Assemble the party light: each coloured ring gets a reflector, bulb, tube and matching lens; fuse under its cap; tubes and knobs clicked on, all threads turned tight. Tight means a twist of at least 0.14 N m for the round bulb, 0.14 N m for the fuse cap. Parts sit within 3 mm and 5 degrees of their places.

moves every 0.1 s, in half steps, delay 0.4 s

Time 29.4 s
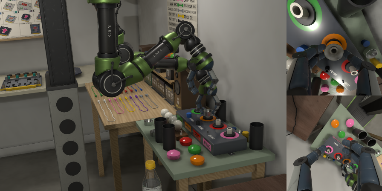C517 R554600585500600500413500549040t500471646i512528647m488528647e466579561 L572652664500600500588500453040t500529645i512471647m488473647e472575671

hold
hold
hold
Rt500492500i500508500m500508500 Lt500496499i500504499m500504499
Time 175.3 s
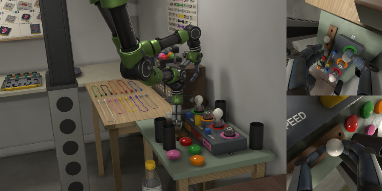C517 R533660649493588454486453413037t500473645i512527647m488526647e490575590 L551618703460588475575547547060t500539646i512462647m488462647e478572682

R547434458500424502500 L468506472500440500500
R564438445500398502500 L459510465500420500500
R573446438498384502500 L455516461500408500500
R579452436498378502500 L453522460500404500500
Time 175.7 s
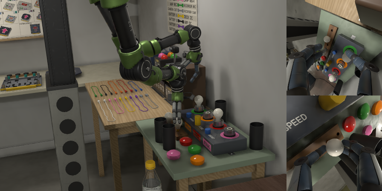C517 R533656649494588454489453412036t500473645i512527646m488525646e489575589 L550618703461588474574547548060t500539646i512462647m488462647e478572682

R581458436498376500500 L451528460500402500500
R581464434498374500500 L451534460500402502500
R583470431498374498500 L451542458500400502500
R585476431498374496500 L448546456500398502500
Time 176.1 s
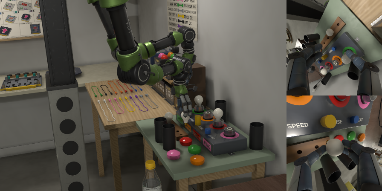C517 R543645641517589457534454418036t500473645i512527646m488525646e487577582 L545620698475588460548547574060t500539646i512462647m488462647e469576680

R587480429500372496500 L448552454502396500500
R589486429500372496500 L446556454500394500500
R589492429502372498500 L448560454500394500500
R589498431500374500500 L448562454500396500500
